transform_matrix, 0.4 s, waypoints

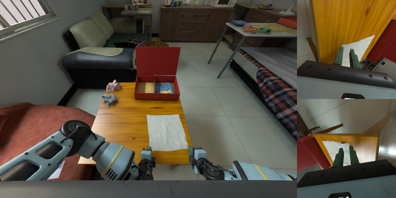R 365 -250 574, 68 6 -73, -73 1 -68, 19. L 359 -5 575, 67 -15 -73, 74 0 67, 20. Base. Head 0 50. Camera 216 0 1226, 64 0 -77, 0 -100 0
right matrix: 0.033 -0.734 0.678 0.365 -0.998 0.008 0.058 -0.250 -0.048 -0.679 -0.732 0.574; gripper: 0.019
left matrix: 0.105 0.738 0.666 0.359 0.988 -0.004 -0.152 -0.005 -0.110 0.674 -0.730 0.575; gripper: 0.020
base: 0.000 0.000 0.000
head: -0.001 0.872

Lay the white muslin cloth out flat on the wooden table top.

right matrix: 0.028 -0.802 0.596 0.359 -0.998 0.013 0.064 -0.249 -0.060 -0.597 -0.800 0.594; gripper: 0.028
left matrix: 0.093 0.805 0.585 0.353 0.988 -0.004 -0.152 -0.005 -0.120 0.593 -0.797 0.596; gripper: 0.028
